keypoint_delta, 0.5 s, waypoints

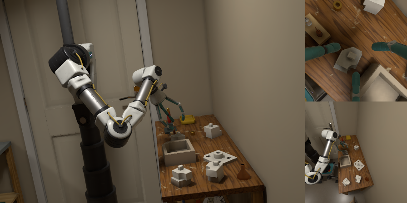R 54 506 1608, 45 87 17, 34 1 -94, 64, tips 0 -39 199, 33 19 199, -33 19 199. Base. Camera 633, -3 23 97, 99 12 0

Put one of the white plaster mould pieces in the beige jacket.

R519505507472516475463515500t500506500i493497500m507496500 B500500500
